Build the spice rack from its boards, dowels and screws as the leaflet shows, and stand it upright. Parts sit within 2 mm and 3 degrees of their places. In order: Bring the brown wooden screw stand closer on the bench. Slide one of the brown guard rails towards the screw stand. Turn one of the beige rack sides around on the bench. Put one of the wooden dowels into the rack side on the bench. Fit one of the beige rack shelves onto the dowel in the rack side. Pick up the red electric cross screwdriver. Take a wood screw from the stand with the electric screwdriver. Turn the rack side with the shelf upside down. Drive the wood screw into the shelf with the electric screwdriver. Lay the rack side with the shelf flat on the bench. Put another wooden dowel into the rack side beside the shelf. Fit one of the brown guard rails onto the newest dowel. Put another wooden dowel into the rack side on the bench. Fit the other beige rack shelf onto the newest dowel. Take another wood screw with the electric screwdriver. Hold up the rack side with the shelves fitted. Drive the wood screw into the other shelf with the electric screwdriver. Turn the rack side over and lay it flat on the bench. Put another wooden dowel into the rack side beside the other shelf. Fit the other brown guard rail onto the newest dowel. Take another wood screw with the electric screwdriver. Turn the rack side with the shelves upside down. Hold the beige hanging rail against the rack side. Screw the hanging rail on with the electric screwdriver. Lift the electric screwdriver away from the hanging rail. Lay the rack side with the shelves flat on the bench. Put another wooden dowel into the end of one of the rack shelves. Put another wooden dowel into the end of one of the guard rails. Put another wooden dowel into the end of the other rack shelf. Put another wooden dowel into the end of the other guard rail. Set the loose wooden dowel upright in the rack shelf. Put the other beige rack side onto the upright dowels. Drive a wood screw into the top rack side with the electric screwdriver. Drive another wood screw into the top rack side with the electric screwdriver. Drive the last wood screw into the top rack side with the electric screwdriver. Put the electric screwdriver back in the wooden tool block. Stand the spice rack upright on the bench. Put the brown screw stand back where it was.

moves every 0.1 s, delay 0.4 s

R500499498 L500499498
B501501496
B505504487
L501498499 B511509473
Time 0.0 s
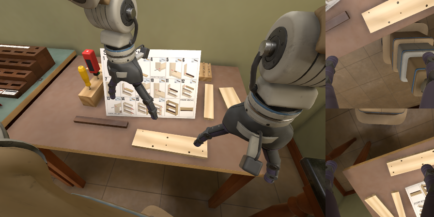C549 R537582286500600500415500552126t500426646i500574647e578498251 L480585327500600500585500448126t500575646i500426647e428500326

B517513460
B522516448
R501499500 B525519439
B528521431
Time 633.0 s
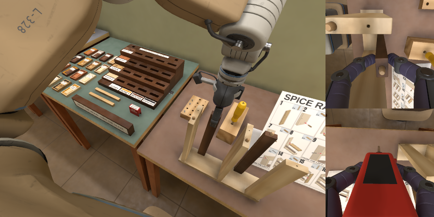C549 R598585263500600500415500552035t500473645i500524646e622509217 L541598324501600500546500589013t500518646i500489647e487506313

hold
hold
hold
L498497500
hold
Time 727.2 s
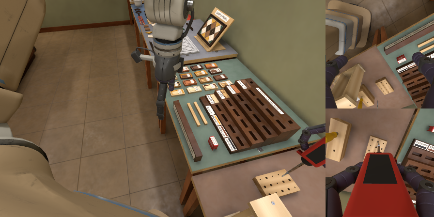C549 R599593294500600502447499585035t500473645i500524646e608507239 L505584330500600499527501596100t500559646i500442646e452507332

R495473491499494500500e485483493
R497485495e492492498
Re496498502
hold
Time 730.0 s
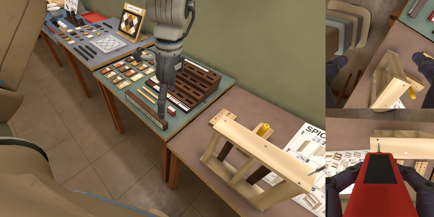C549 R594568286500600500431500573035t500473645i500524646e600491230 L505584331500600499527501596100t500559646i500442646e452508332

hold
hold
R500505497
R501511495501500501500
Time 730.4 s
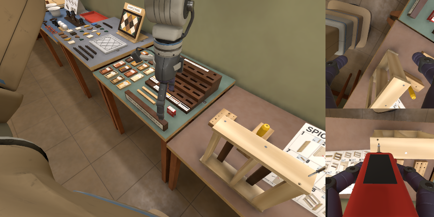C549 R594568286500600500431500573035t500473645i500524646e600491230 L505584330500600499527501596100t500559646i500442646e452507332

R502512495
R502511495
R500506497500501501500
hold
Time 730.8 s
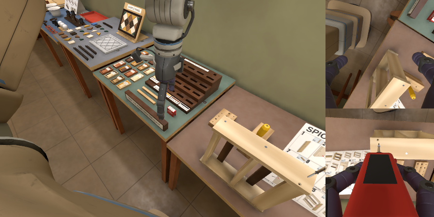C549 R594571285499600501431499573035t500473645i500524646e602492229 L505584330500600499527501596100t500559646i500442646e452508332

R498498498500500500500
hold
hold
R499503499
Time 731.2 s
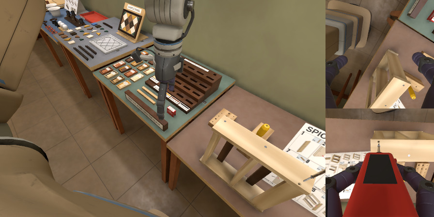C549 R595574285498600501432498573035t500473645i500524646e605495229 L505584330500600499527501596100t500559646i500442646e452508332

R499507498
R499506498
R499503498
R499502498
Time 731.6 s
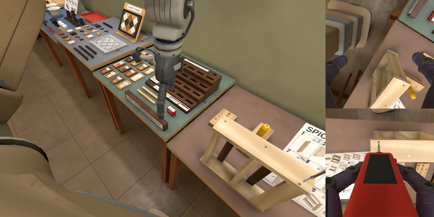C549 R595575284499600501432498573035t500473645i500524646e605495229 L505584330500600499527501596100t500559646i500442646e452508332

R499503499
R499504499
R499505499
R499505499
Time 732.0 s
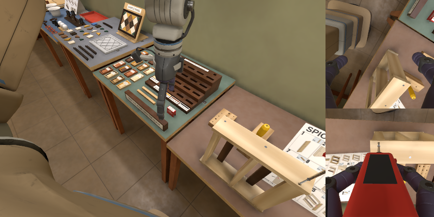C549 R595578284499600501432498573035t500473645i500524646e606496229 L505584330500600499527501596100t500559646i500442646e452508332

R499504499
R499502498
hold
hold
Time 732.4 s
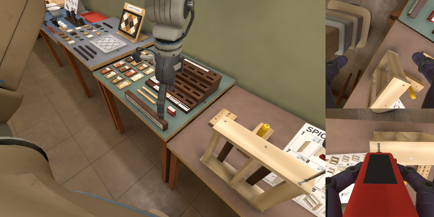C549 R595581284499600501432498573035t500473645i500524646e607498230 L505584330500600499527501596100t500559646i500442646e452508332

hold
R499501499
R499505499
R500507499
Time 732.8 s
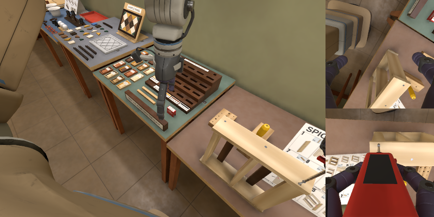C549 R595582284499600501432498573035t500473645i500524646e608498230 L505584330500600499527501596100t500559646i500442646e452508332

R500509498
R500509498
hold
hold
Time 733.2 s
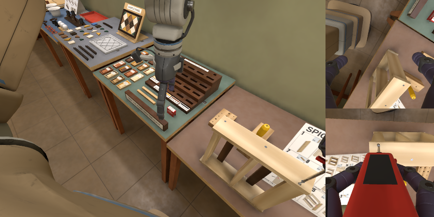C549 R595583285499600501432498573035t500473645i500524645e608499231 L505584330500600499527501596100t500559646i500442646e452508332

hold
R500509498
R500509498
R500509498
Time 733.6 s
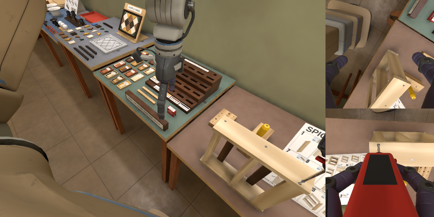C549 R595583285499600501432499573035t500473645i500524645e608499232 L505584331500600499527501596100t500559646i500442646e453508333

hold
hold
hold
hold
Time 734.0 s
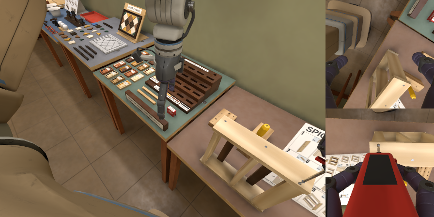C549 R595584285499600501431499573035t500473645i500524645e608499232 L505584331500600499527501596100t500559646i500442646e453508333

hold
hold
hold
hold
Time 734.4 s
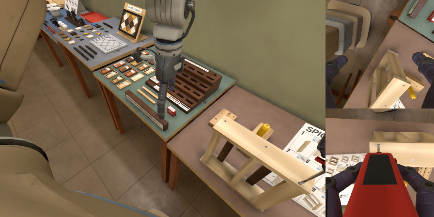C549 R595584285499600501431499573035t500473645i500524645e608499232 L505584331500600499527501596100t500559646i500442646e453508332

hold
hold
hold
hold
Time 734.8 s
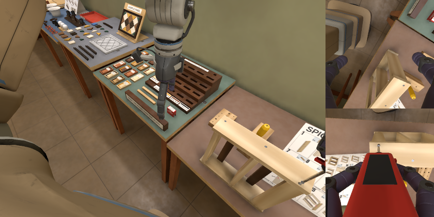C549 R595584285499600501431499573035t500473645i500524645e608500232 L505584331500600499527501596100t500559646i500442646e452508332

hold
hold
R500507498
R500509498
